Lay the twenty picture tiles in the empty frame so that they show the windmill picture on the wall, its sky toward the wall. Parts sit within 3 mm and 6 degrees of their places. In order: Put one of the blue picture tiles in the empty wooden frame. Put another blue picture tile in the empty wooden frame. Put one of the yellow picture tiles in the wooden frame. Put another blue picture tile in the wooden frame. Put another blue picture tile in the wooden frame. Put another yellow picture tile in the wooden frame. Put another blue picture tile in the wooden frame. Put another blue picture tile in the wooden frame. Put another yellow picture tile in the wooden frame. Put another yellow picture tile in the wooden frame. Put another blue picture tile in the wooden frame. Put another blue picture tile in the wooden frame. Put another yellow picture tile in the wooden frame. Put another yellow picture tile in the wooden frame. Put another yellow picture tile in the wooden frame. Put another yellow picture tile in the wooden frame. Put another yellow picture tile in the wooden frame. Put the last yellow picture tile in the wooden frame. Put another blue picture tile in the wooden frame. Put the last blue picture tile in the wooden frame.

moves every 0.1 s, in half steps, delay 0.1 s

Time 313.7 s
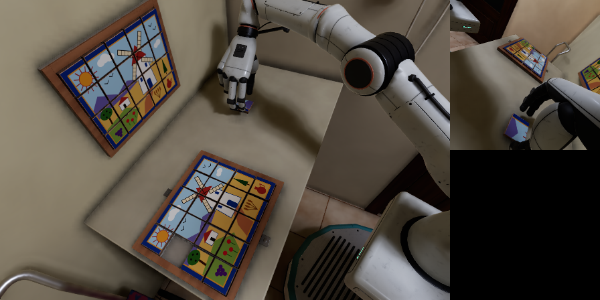C552 R506638413500600500457500410067t522522677i534610678m509611678r486557593l470556585e569575357

hold
R501512498500498500500
R501526498t500505500i500497500m500497500
R500528497t500510500i500491500m500491500
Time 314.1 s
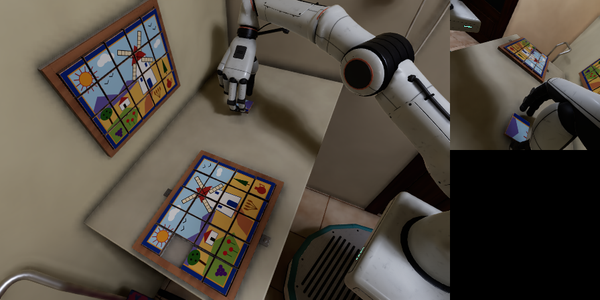C552 R506640413500600500457500410067t522522677i534610678m509611678r486557593l470556585e569575357

R501518498t500503500i500499500m500499500
R501508498t500506499i500497499m500497499r500500499l500500499
Rt500512498i499495499m500495498r500500496l501500496
Rt501519497i499490499m499490498
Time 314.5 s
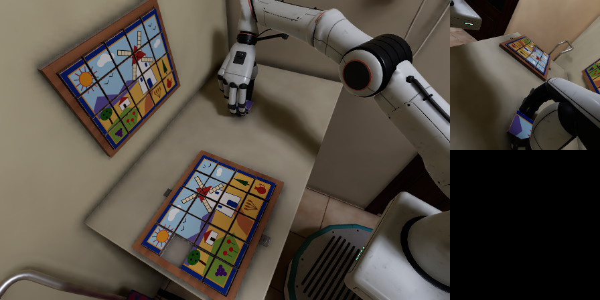C552 R506644413500600500457500410056t522529677i534606678m509607678r486557593l470556585e569576357

Rt501517497r500500496l501501496
R501500498i499491499r500500496l501501496
Rt501517496m500492498r500500496
Rr500501496l500501497
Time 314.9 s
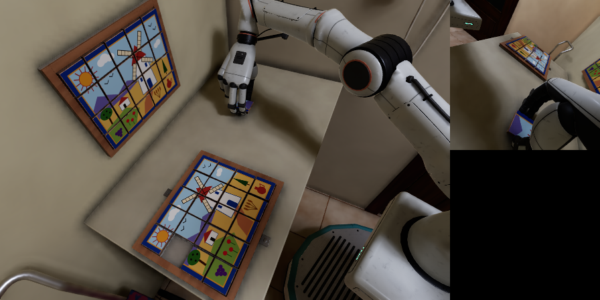C552 R506644413500600500457500410050t521532676i533603678m509603677r486557587l470557579e569576357

R501492498r500501496l500501497
R501482498
R501470498t501516497r499501496l500501497
R501464496
